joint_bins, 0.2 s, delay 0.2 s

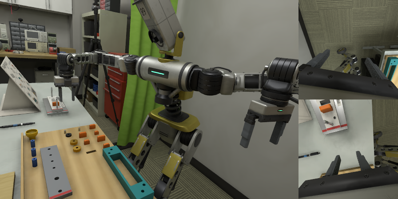R joints 65 90 -65 116 -90 91 -49, 337 -411 118, 0 0 -100, -97 26 0, 49. L joints 80 128 -64 133 -73 99 -113, 169 450 206, 0 0 -100, 86 -51 0, 110. Torso joints 310. Base. Camera 743 481 441, -74 -60 -30, -65 75 11

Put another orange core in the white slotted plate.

131 105 122 141 122 130 163 113 128 128 128 128 128 128 128 255 128 128 128 128
